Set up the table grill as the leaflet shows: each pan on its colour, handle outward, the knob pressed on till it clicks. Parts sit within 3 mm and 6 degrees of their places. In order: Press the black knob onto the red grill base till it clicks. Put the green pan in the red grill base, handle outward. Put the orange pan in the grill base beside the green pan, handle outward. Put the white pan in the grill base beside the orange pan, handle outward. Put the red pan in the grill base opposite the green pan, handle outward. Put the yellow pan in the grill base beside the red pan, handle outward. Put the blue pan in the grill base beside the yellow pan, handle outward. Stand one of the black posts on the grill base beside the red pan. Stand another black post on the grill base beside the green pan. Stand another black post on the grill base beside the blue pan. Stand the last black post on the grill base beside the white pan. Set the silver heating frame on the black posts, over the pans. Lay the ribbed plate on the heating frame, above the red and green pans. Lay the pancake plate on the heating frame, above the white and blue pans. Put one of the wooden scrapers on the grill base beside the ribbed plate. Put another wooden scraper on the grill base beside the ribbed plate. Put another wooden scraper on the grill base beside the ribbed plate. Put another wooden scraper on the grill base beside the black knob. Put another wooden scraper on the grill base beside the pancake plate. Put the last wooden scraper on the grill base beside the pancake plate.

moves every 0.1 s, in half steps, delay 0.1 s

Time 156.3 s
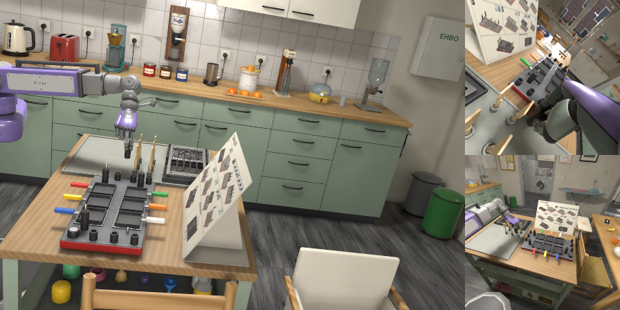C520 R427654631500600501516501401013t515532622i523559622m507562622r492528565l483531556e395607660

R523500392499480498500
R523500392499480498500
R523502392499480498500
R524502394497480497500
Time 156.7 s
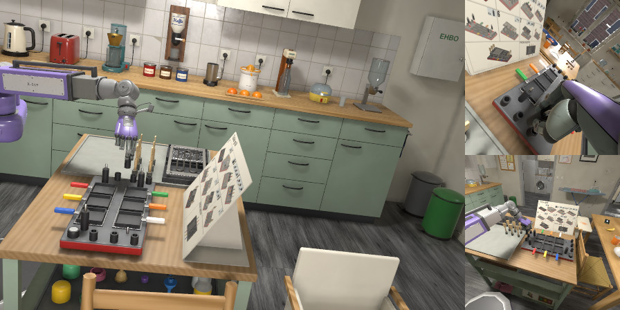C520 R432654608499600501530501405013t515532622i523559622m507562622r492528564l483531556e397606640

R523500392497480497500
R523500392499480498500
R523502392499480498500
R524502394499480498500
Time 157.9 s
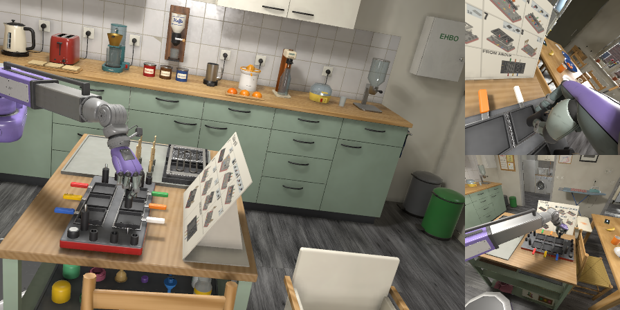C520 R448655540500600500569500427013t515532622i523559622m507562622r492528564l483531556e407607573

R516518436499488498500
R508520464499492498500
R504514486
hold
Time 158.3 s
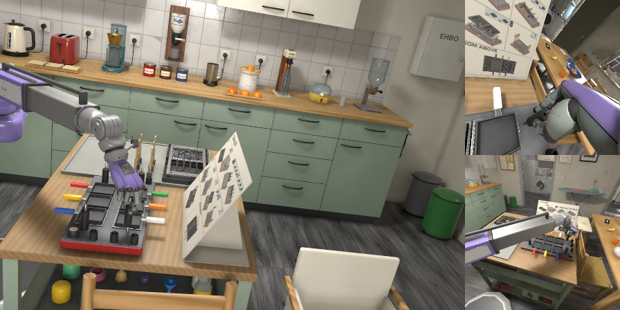C520 R452658525500600500575500434013t515532622i523559622m507562622r492528564l483531556e410609558

hold
hold
R500498503
hold
R500496506
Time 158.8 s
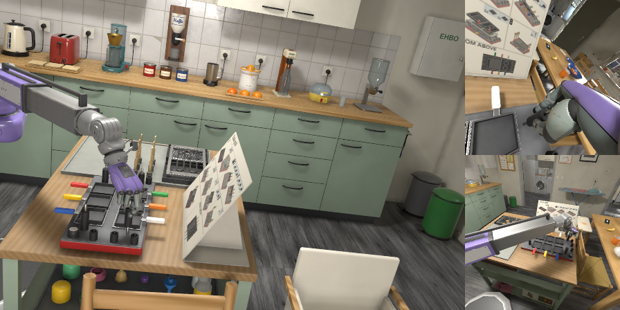C520 R452659524500600500576500434013t515532622i523559622m507562622r492528564l483531556e410610557

hold
hold
hold
R500500503
R500504506
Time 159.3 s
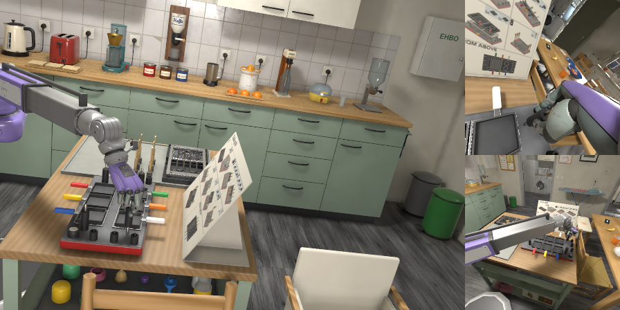C520 R452659525500600500576500434013t515532622i523559622m507562622r492528564l483531556e410610557

R498506507502500499500
R498508504
R498508501
R498508501
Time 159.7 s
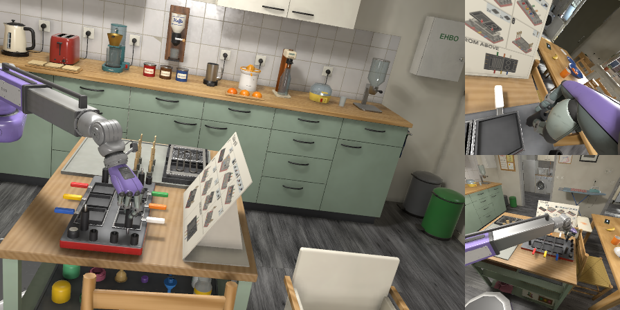C520 R452661525501600500576500434013t515532622i523559622m507562622r492528564l483531556e410612558

R498508501
R498510501
R500510503
R500508503
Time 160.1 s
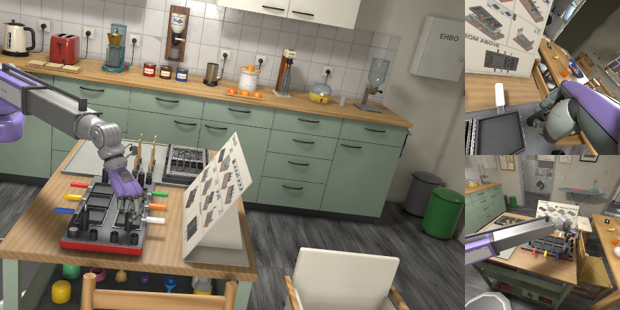C520 R452663525501600500576500434013t515532622i523559622m507562622r492528564l483531556e410614558

R498508501
R498510501
R498510501
R500510503
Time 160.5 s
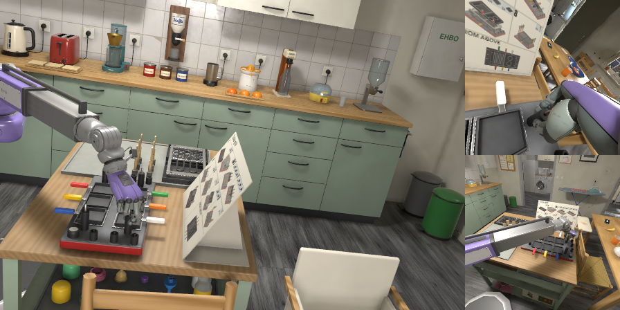C520 R452666525501600500576500434013t515532622i523559622m507562622r492528564l483531556e410616558

R500508503
R498498501
hold
hold
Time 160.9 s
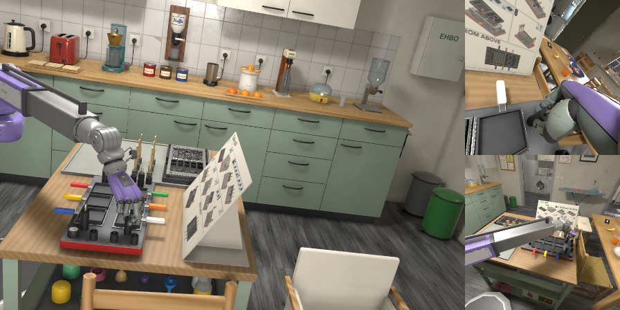C520 R452666525501600500576500434013t515532622i523559622m507562622r492528564l483531556e410617558

R500498503
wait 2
Rt503520492i499491497m499490496
Rt501509497i499496499m500495498r500500499
Rt500499500i499500500m501500500r500500501
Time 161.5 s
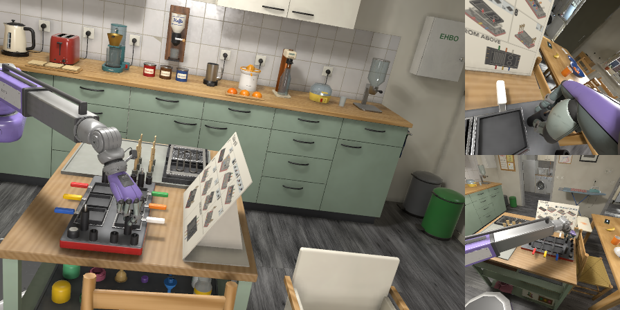C520 R452666525501600500576500434013t515532622i524559622m506562622r492528564l483531556e410617558

Ri499501500m500501500r499500500
Ri500501500m500501500r500500499
Rt500500499i500501500m500501500r500500499
Rt500499500i500502501m500502500
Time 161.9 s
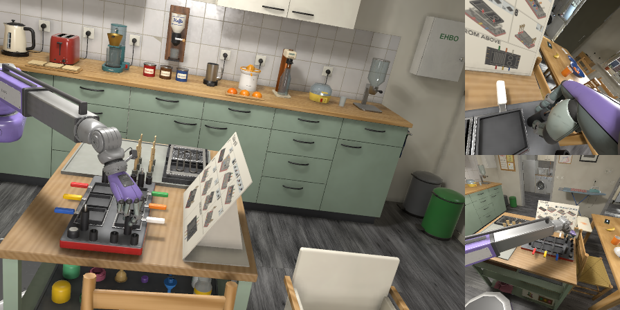C520 R452666525501600500576500434017t514530622i523561623m506564623r492528565l483531557e410617558

Rt500495500i500509501m500506500r500500502l500500502
Rt501492500i500512500m500510500r499501506l500499505
Rt501494500i500509500m500507500l499501507
Ri500503499m500503500l499501510
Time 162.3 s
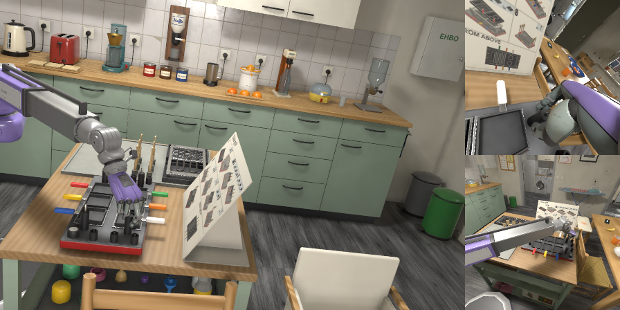C520 R452666525501600500576500434031t515525622i523570624m507572623r492529569l483530560e410617558

Rm500499500r500502505
Rr500502505l500501504
Rt500501500r500501503l501501502
Rr500501503l500501502
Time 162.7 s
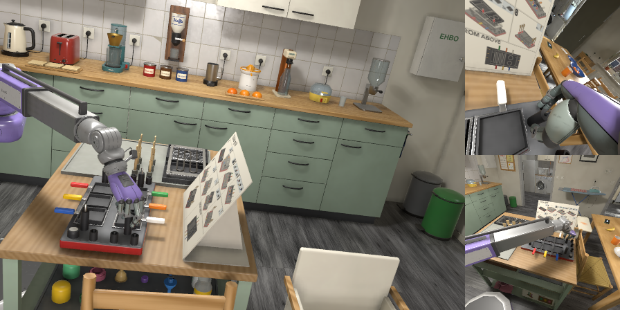C520 R452666525501600500576500434034t515523622i523571623m507572623r492531576l482532567e410617558

Rl500501502
R498494501
R498480501l501500502
R498462501
R500454503
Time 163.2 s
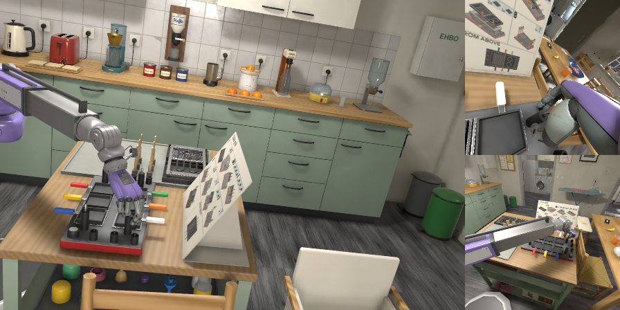C520 R452664525501600500576500434033t515524622i523571623m507572623r492532578l482532570e410615558

R500454503l500500501
R498468501
hold
hold
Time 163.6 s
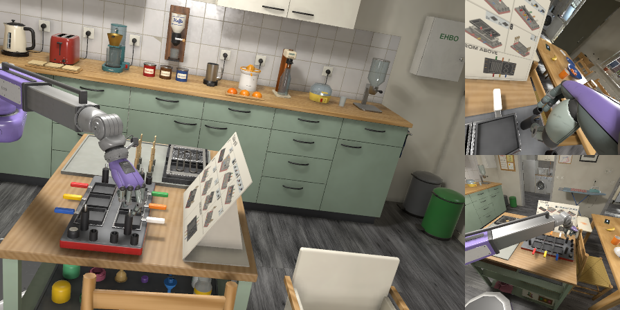C520 R452656525501600500576500434033t515524622i523571623m507572623r492532578l482532570e410608558

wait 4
R497496500
hold
R498498501
hold
Rt500499500i501501500
Rt500495502i500507501m499495498
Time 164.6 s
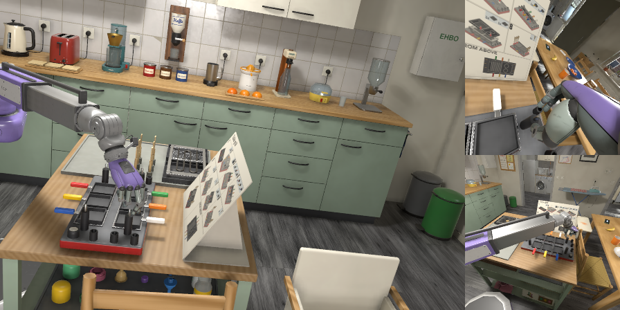C520 R452656525501600500576500434033t515524622i523571623m507572623r492532578l482532570e410608558

Rt499484503i497518500m498484492
Rt500477502i495526498m499473481
Rt500472499i495525496m500472473
Ri494516496m502480474
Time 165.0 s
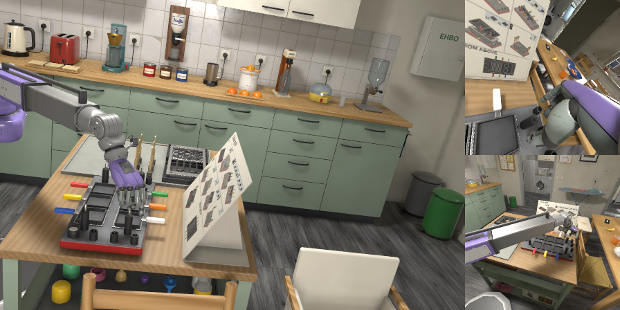C520 R452656525501600500576500434051t515506624i520592622m504551610r492532578l482532570e410608558

Rm501491486
Rm500497493
Rm500499495
R499496508t500502500i500498501m500499496
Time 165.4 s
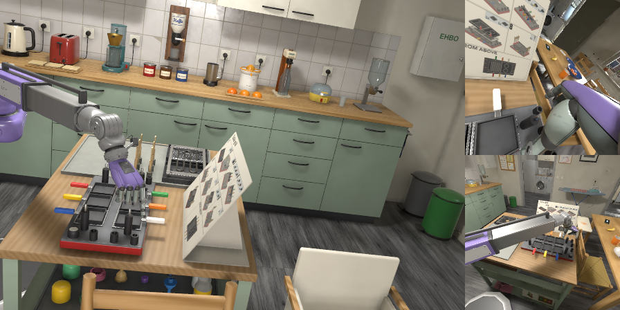C520 R452656525501600500576500434065t515490622i515603619m506537590r492532578l482532570e410608558

R504490526500498500500t500506500i500495502
R509488550t500509500i500492503
R513492579498496501500t500510500i500490503
R516498597498494501500t500510499i500490502
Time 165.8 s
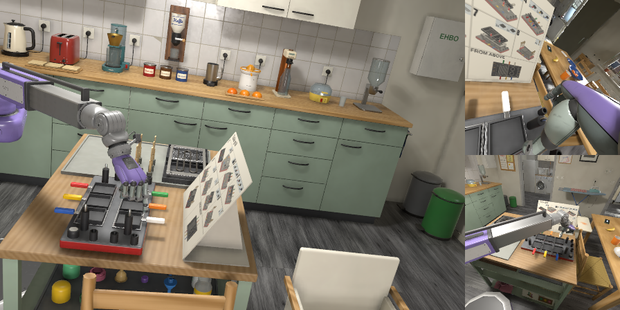C520 R453655533501600500576500435054t515497622i515597620m506536587r492532578l482532570e410607562

R518500606500492500500t500510500i500489502
R520502608500492500500t500510499i500489501
R520504608501494502500t500509500i500492501
R518506606501494502500t500507500i499495500
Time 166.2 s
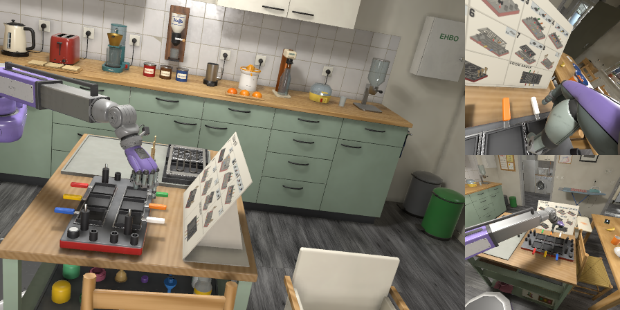C520 R457656555500600499580499439036t515509622i516584623m506536587r492532578l482532570e412608581

R518506609502494499500t500506500i499495500
R518506609502492499500t500499500i500498500
R520506608500492500500t500502500i501490500m500500498r500499498l501500499
R520508608501494502500t500496500i500499500m500501500r499500500l500501500
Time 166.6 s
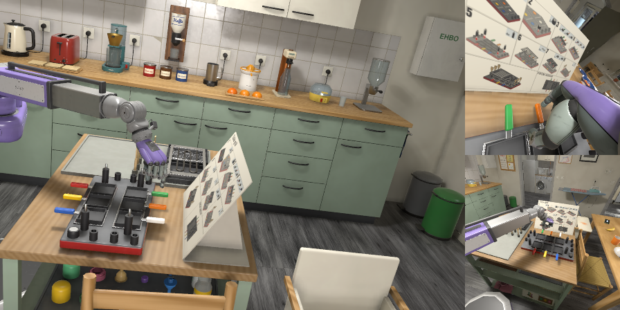C520 R461657578500600500582500443028t515514622i515579623m506536587r492532578l482532570e414609600

R520508608501494502500t500501500
R520506608500492500500m500500501l500500501
R520506608502492499500t500504500
R517508607502494499500
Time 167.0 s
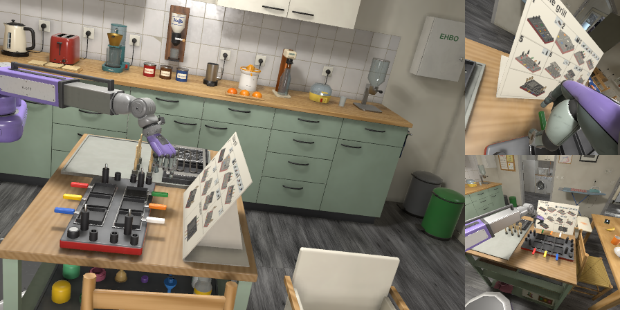C520 R466659601500600499585500447027t515515622i515578623m506537587r491532578l481532570e417611619

R517508607500494500500t500502500
R518506606501492502500
R520506605501492502500
R520508608502494499500
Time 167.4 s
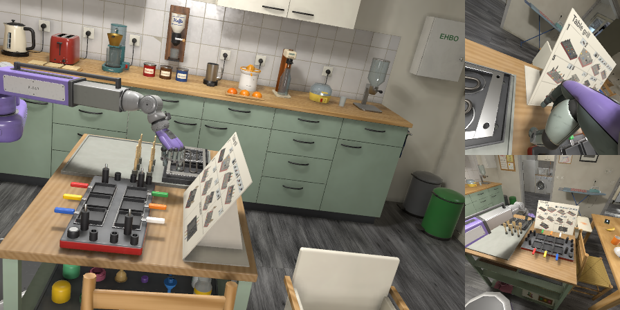C520 R470661624500600500588500452025t515517622i515578623m506536587r491532578l481532570e419612638

R518508606502494499500
R517508607500492500500
R518506606500492500500
R518508606503494500500
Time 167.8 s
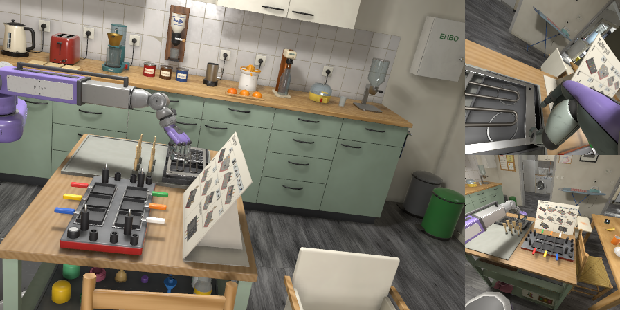C520 R474663647500600499590500456025t515517622i515578623m506536587r491532578l481532570e422614657

R518510606503494500500
R519512603500492500500
R519514600500492500500
R515518587
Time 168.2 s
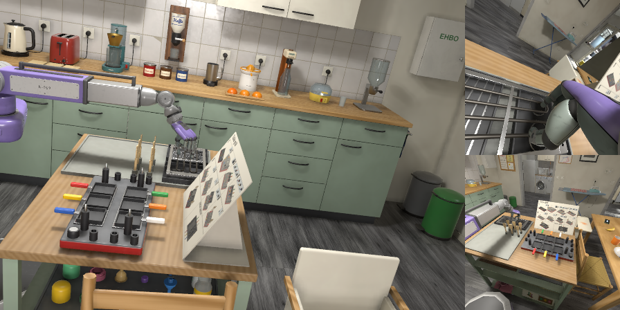C520 R478666670500600499592500461025t515517622i515578623m506536587r491532578l481532570e426616674

R509522559502496499500
R504522529
R499512508
hold
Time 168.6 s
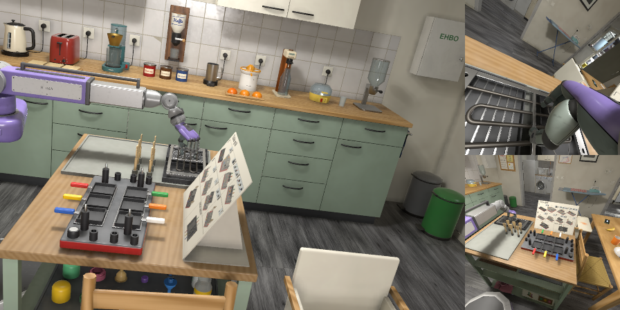C520 R480671681500600499593500463025t515517622i515578623m506536587r491532578l481532570e428620685

R499498498
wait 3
R497498497
R498498494
hold
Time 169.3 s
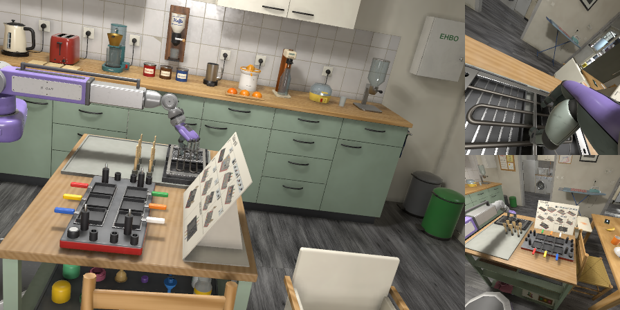C520 R480671681500600500593500463025t515517622i515578623m506536587r491532578l481532570e428621685

R499498498
hold
hold
R499506498
R499518498
